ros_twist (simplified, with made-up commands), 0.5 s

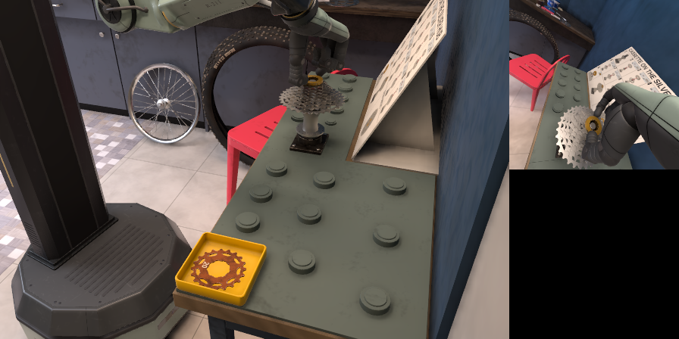R 680 123 145, 0 0 -100, 27 96 0, 19, tips 21 29 130, 25 81 131, 8 53 78, -13 49 70. Camera 1033 -659 530, -44 69 -57, 85 52 -3

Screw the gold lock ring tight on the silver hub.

twist: {linear: {x: 0.002, y: -0.002, z: 0.000}, angular: {x: 0.01, y: 0.00, z: -1.49}}
gripper: {position: 0.004}
thumb: {thumb_x: 0.000, thumb_y: -0.008, thumb_z: 0.002}
index: {index_x: -0.001, index_y: 0.004, index_z: 0.002}
middle: {middle_x: 0.000, middle_y: 0.002, middle_z: -0.003}
ring: {ring_x: 0.000, ring_y: 0.005, ring_z: -0.004}
